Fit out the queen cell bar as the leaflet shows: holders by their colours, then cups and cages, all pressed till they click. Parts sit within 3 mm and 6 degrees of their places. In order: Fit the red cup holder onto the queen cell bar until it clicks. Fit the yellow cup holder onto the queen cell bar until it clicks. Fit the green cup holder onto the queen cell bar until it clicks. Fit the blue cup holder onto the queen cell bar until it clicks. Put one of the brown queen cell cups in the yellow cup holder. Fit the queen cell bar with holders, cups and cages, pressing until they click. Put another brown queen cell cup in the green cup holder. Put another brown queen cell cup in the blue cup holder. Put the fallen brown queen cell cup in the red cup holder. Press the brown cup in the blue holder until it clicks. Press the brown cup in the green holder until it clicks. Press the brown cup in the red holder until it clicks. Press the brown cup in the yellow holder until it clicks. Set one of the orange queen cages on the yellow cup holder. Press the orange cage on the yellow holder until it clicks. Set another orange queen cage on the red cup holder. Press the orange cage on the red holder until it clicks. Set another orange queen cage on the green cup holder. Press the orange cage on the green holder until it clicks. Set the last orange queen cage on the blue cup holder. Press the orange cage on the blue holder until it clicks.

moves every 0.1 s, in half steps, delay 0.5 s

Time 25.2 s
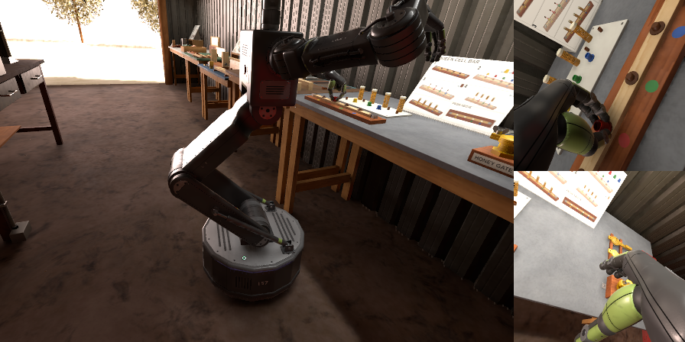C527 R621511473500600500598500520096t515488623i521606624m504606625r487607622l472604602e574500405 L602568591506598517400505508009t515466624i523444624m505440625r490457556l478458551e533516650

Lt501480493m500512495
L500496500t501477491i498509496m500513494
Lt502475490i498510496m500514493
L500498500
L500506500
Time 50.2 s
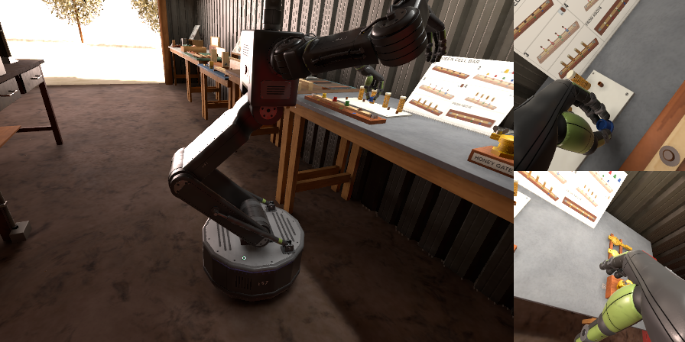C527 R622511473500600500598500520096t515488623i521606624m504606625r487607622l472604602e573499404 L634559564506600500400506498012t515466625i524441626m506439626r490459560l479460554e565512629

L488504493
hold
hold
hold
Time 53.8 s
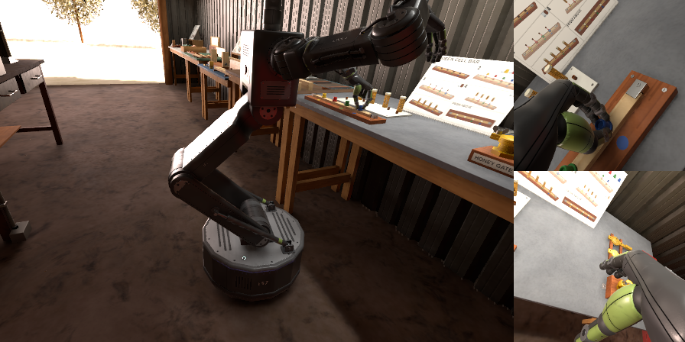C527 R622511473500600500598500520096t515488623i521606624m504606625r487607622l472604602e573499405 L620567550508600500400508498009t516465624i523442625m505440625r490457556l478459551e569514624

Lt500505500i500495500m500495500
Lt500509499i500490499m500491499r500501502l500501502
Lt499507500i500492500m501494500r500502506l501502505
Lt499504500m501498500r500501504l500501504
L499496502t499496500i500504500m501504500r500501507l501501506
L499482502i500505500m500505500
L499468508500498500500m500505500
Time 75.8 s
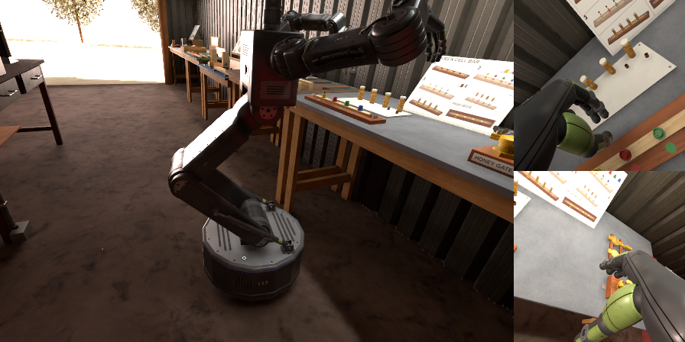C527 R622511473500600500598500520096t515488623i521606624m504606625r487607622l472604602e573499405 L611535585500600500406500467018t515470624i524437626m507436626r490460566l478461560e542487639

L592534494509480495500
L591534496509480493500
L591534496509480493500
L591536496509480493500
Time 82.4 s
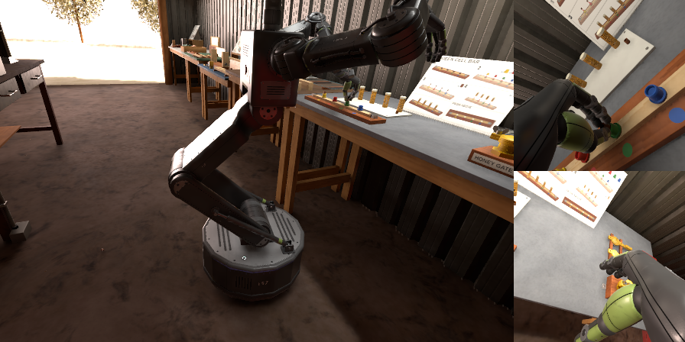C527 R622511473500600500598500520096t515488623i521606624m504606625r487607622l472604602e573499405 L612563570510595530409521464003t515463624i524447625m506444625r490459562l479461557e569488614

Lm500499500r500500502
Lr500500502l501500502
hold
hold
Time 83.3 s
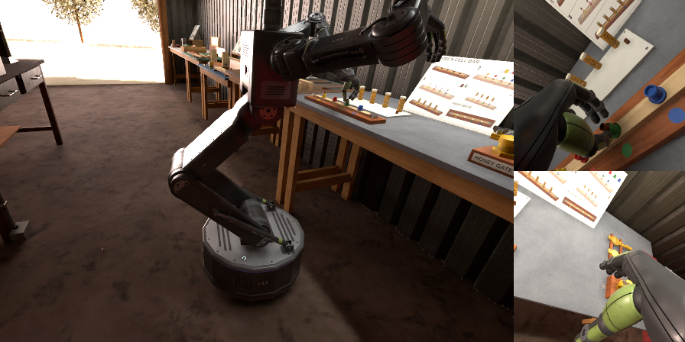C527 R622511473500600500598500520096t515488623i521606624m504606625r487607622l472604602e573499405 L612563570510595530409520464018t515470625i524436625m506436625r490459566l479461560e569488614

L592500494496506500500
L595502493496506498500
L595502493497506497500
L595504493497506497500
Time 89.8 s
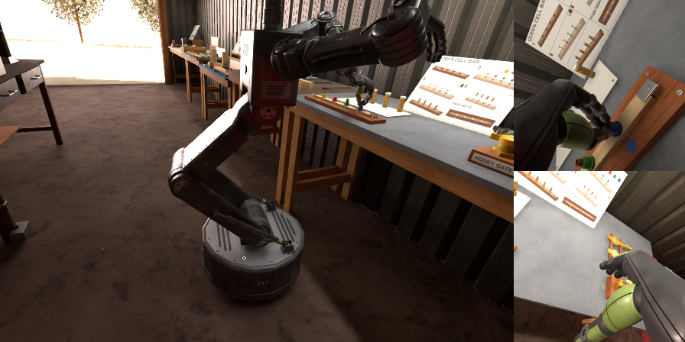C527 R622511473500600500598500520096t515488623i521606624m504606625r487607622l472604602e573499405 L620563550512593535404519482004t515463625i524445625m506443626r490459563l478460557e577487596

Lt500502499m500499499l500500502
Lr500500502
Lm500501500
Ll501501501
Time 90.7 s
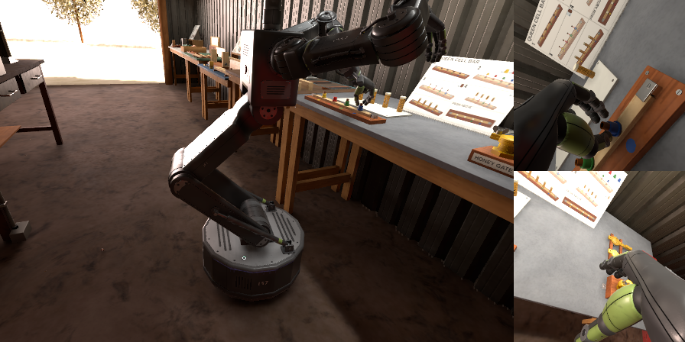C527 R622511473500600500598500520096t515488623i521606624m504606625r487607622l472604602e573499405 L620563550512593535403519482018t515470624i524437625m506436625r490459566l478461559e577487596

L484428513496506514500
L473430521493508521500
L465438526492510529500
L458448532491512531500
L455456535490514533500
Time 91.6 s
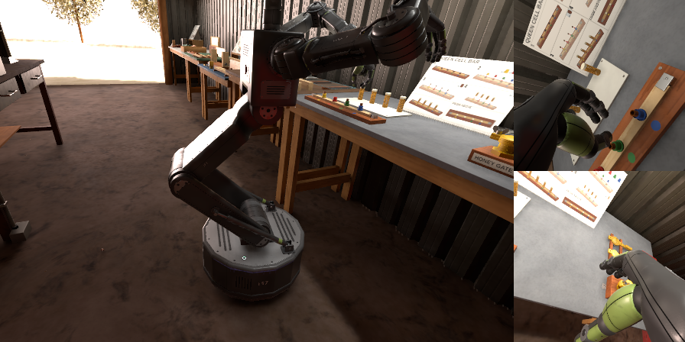C527 R622511473500600500598500520096t515488623i521606624m504606625r487607622l472604602e573499405 L613543554497595530401500489018t515470624i524437625m506437625r490459566l479461560e568478607

L442486543490512533500
L442490543490512533500
L442490543490512533500
L441492542492512534500e468516534
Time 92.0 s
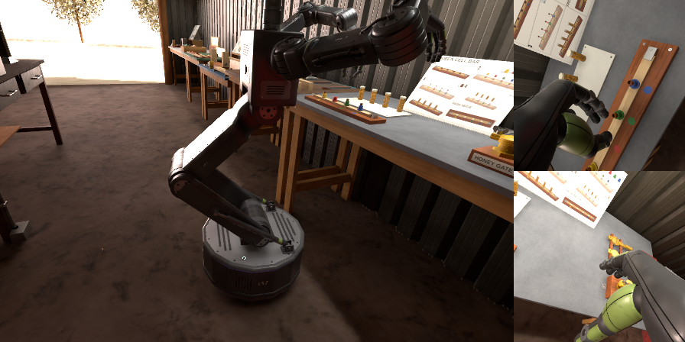C527 R622511473500600500598500520096t515488623i521606624m504606625r487607622l472604602e573499405 L602536562476594524403476499018t515470624i524437625m506437625r490459566l479461560e559478620

L444492539493512532500e470514529
L447494536493512527500e471516527
L460496528493510521500
L472496519496506515500
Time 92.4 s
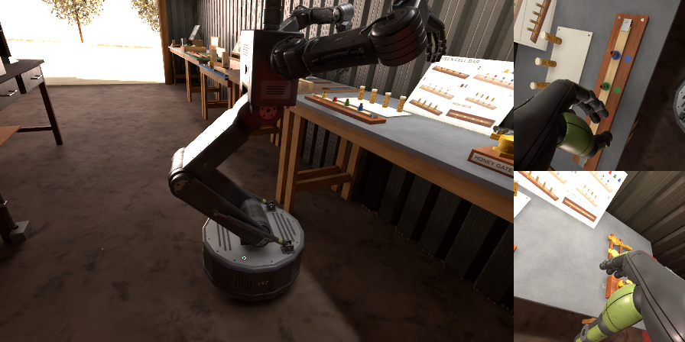C527 R622511473500600500598500520096t515488623i521606624m504606625r487607622l472604602e573499404 L589533571457588521412454511018t515470624i524437625m506437625r490459566l479461560e552482630

hold
L495498502
hold
hold
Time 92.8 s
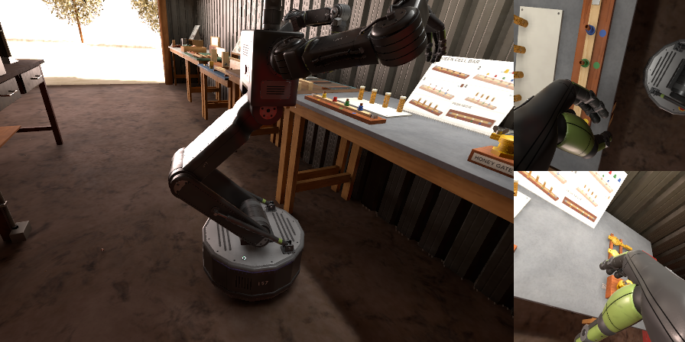C527 R622511473500600500598500520096t515488623i521606624m504606625r487607622l472604602e573499404 L577532580440577521426437522018t515470624i524437625m506437625r490459566l479461560e545486637

R485506500498500504500
R474516500493502510500
R471520501489504519500
R471520501484506526500
R471520501483506530500
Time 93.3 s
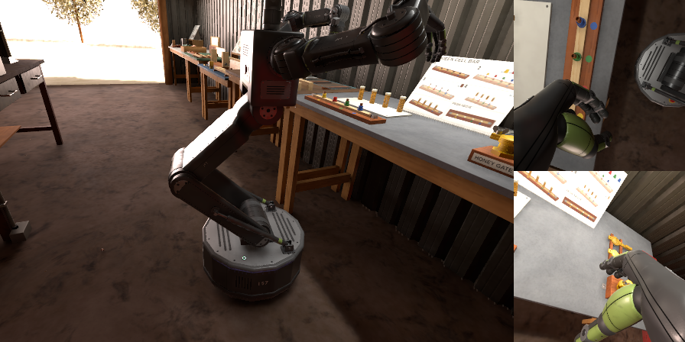C527 R622511473500600500598500520096t515488623i521606624m504606625r487607622l472604602e573499405 L574531581437575521429433524018t515470624i524437625m506437625r490459566l479461560e543487639

R471518501482506531500
R470520500482506531500e515476522
R470522500482506531500e509472519
R470520500483506530500e509474519
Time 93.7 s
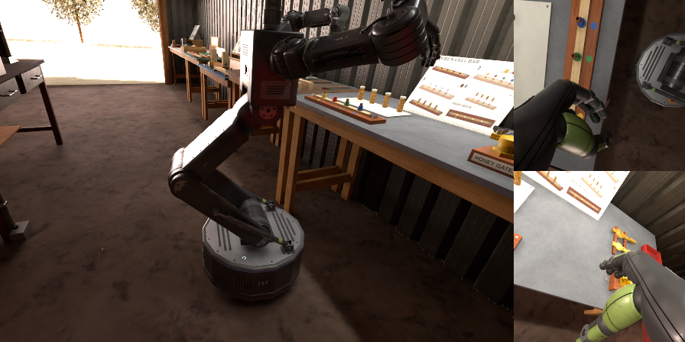C527 R617514473492600496598509519096t515488623i521606624m504606625r487607622l472604602e574499405 L574531581437575521429433524018t515470624i524437625m506437625r490459566l479461560e543487639

R471522501483506530500e509476519
R471522501483506530500e509478519
R470522500482506531500e510480522
R470522500484506532500e511484520
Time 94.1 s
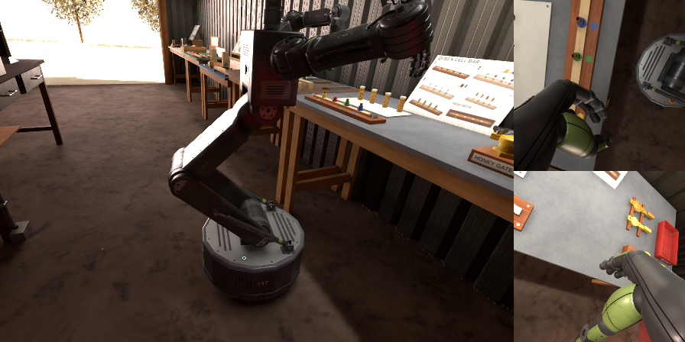C527 R610519472469594484594533511096t515488623i521606624m504606625r487607622l472604602e579495410 L574531581437575521429433524018t515470624i524437625m506437625r490459566l479461560e543487639

R470524500485506530500e509484519
R470524498483506530500e508482521
R470524498483506530500e510484522
R472520499484506526500e510486522
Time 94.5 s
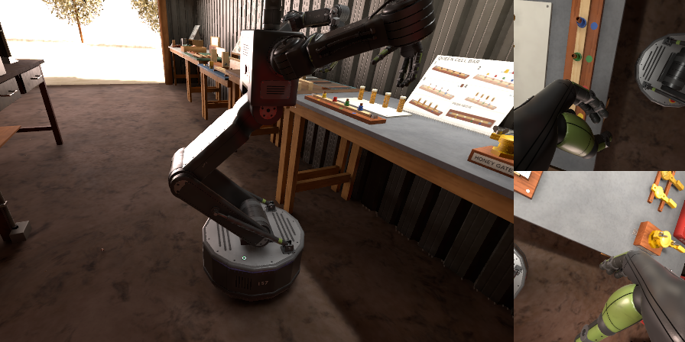C527 R603523472447581475584555501096t515488623i521606624m504606625r487607622l472604602e581490414 L574531581437575521429434524018t515470624i524437625m506437625r490459566l479461560e543487639

R477516499489504521500e509490519
R485510500493502512500e506496511
Re503498503
hold
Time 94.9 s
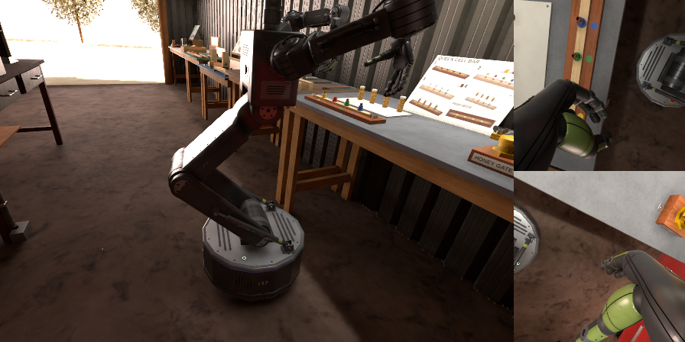C527 R596528471429563469568573490096t515488623i521606624m504606625r487607622l472604602e583486419 L574532581437575521429433524018t515470624i524437625m506437625r490459566l479461560e543487639

hold
hold
hold
hold
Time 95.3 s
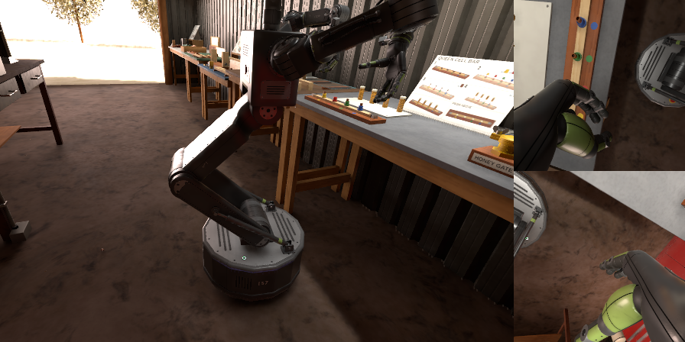C527 R592532471419547466555581481096t515488623i521606624m504606625r487607622l472604602e585484423 L574532581437575521429434524018t515470624i524437625m506437625r490459566l479461560e543487639

R496496498
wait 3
B498500500
B493499500
R496498500 B486497500
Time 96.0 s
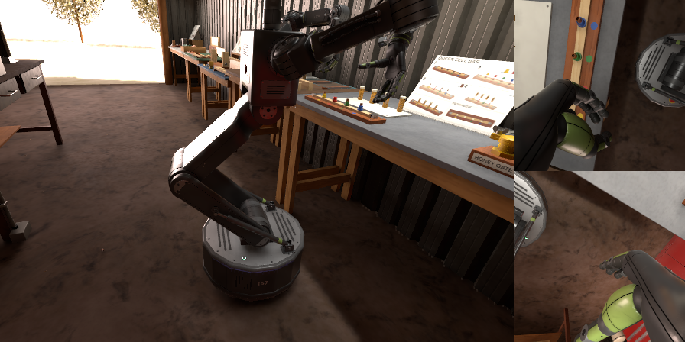C527 R591532471419547466555581480096t515488623i521606624m504606625r487607622l472604602e585484423 L574532581437575521429434524018t515470624i524437625m506437625r490459566l479461560e543487639

B478495500
B470494500
B463493500
B456492500
B451491500
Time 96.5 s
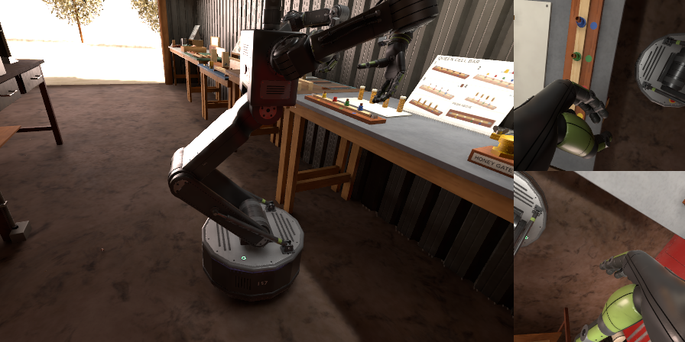C527 R591532471419547466555581480096t515488623i521606624m504606625r487607622l472604602e584484422 L574532581437575521429433524018t515470624i524437625m506437625r490459566l479461560e542487638

L498498499 B446490500
B441489499
B437489499
B435488500
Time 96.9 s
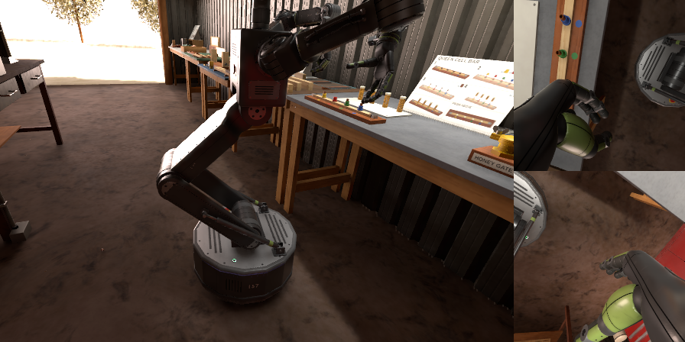C527 R578531466419547466555581480096t515488623i521606624m504606625r487607622l472604602e572484417 L562531576437575521429434524018t515470624i524437625m506437625r490459566l479461560e530487634

B432487500
B431487500
B431487500
B431487500
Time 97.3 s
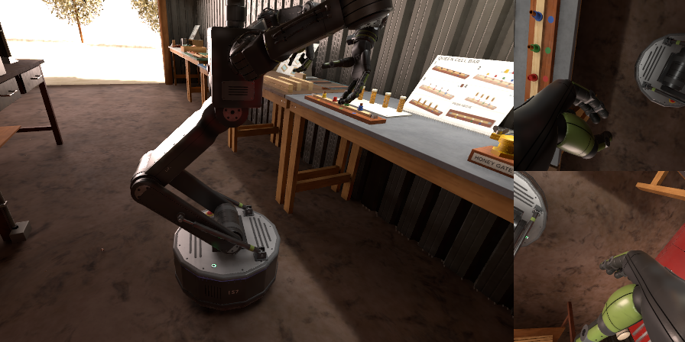C527 R557531457419547466555581480096t515488623i521606624m504606625r487607622l472604602e550484408 L540532567437575521429433524018t515470624i524437625m506437625r490459566l479461560e508487625

B432488500
B434488500
B437488500
B440489499
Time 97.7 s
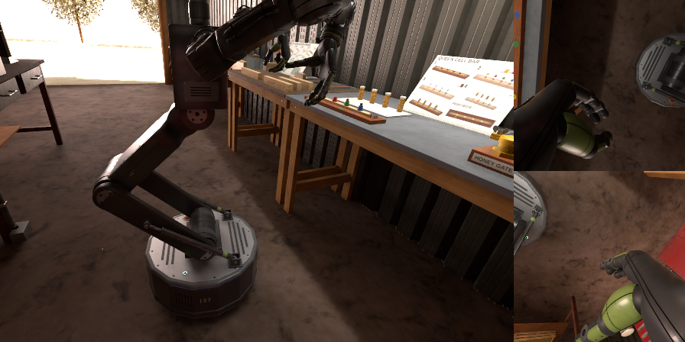C527 R528531445419547466555581480096t515488623i521606624m504606625r487607622l472604602e522484397 L512531556437575521429434524018t515470624i524437625m506437625r490459566l479461560e481487613

B445490499
B450491500
B456492500
B462493500
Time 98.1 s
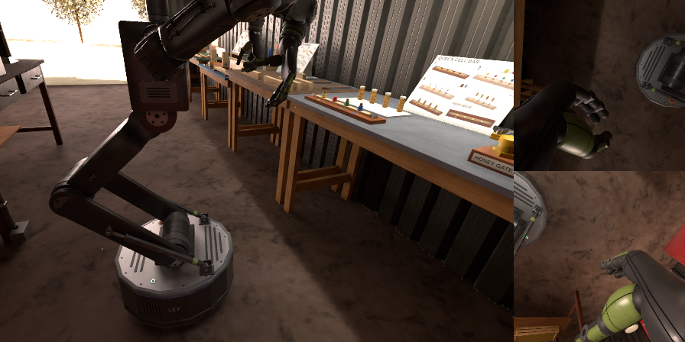C527 R500531434419547466555581480096t515488623i521606624m504606625r487607622l472604602e494484386 L484531544437575521429434524018t515470624i524437625m506437625r490459566l479461560e453487602

B470494500
B477495500
B484497500
B491499500
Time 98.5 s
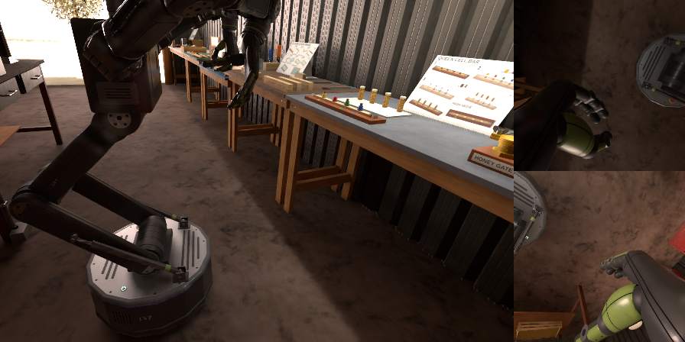C527 R477531424419547466555581480096t515488623i521606624m504606625r487607622l472604602e471484376 L460531535437575521429434524018t515470624i524437625m506437625r490459566l479461560e430487593

hold
hold
hold
hold
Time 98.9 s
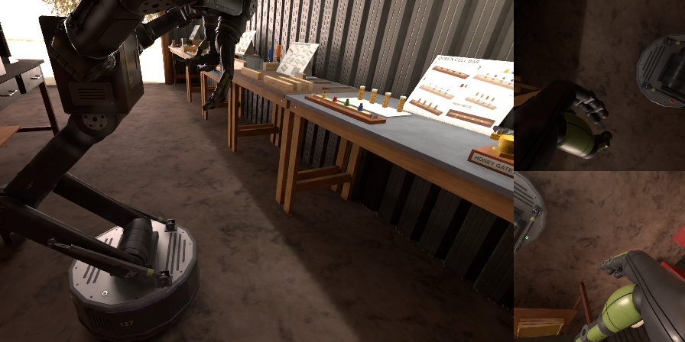C527 R463531419419548466555581480096t515488623i521606624m504606625r487607622l472604602e457484371 L447531529437575521429434524018t515470624i524437625m506437625r490459566l479461560e417487587

hold
hold
B500500503
B501500510
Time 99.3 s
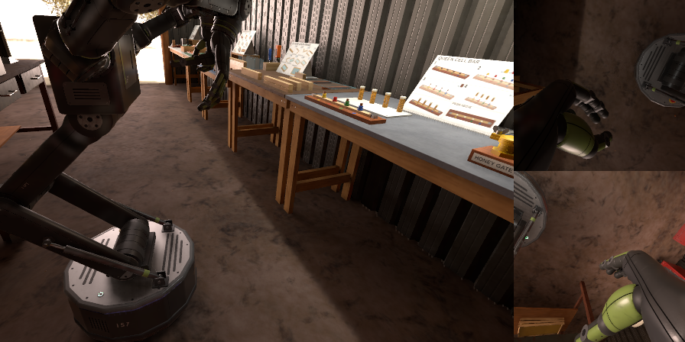C527 R462531418419547466555581480096t515488623i521606624m504606625r487607622l472604602e455484370 L445531529437575521429434524018t515470624i524437625m506437625r490459566l479461560e414487586

B502500521
B504499533
B505499544
B506499554
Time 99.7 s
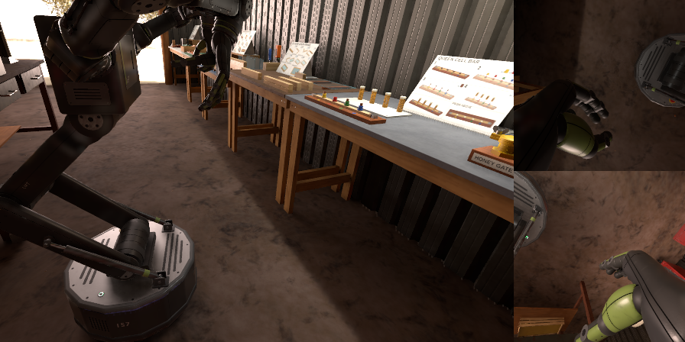C527 R462531418419547466555581480096t515488623i521606624m504606625r487607622l472604602e455484370 L445531529437575521429434524018t515470624i524437625m506437625r490459566l479461560e414487586

B506499561
B507499567
B507500572
B508500576
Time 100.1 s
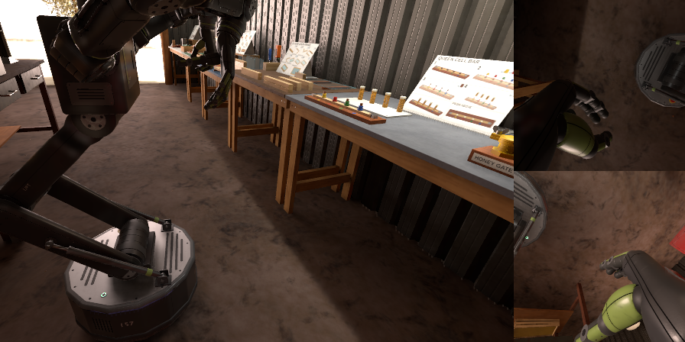C527 R465531423421547462556581484096t515488623i521606624m504606625r487607622l472604602e462484375 L442531533436575518428434520018t515470624i524437625m506437625r490459566l479461560e408487588

B508499578
B508499578
B508499576
B507499572
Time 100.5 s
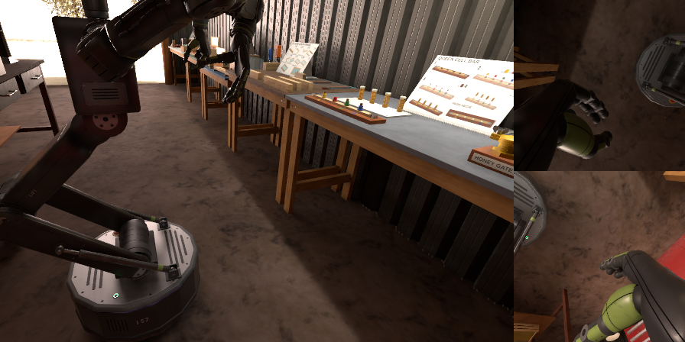C527 R475532440429547448558581494096t515488623i521606624m504606625r487607622l472604602e480484392 L432531543434575506426433507018t515470624i524437625m506437625r490459566l479461560e389487592

B507499566
B506499560
B505499552
B504500542
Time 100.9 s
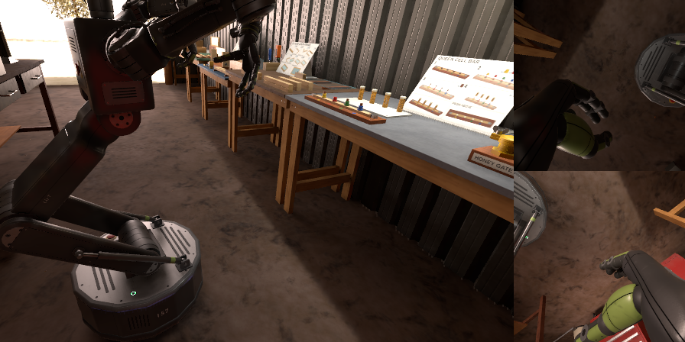C527 R482531464443547433558581508096t515488623i521606624m504606625r487607622l472604602e498484418 L416531555434575490426433489018t515470624i524437625m506437625r490459566l479461560e362487591

B504500531
B503499521
B501499510
hold
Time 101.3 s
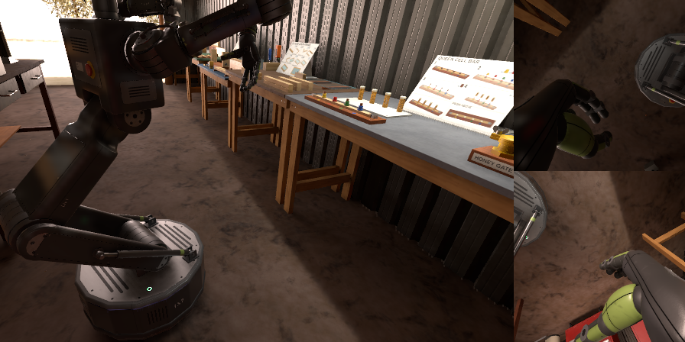C527 R483531486458547422555581520096t515488623i521606624m504606625r487607622l472604602e509484444 L401531561438575477430434474018t515470624i524437625m506437625r490459566l479461560e340487586

hold
hold
hold
hold
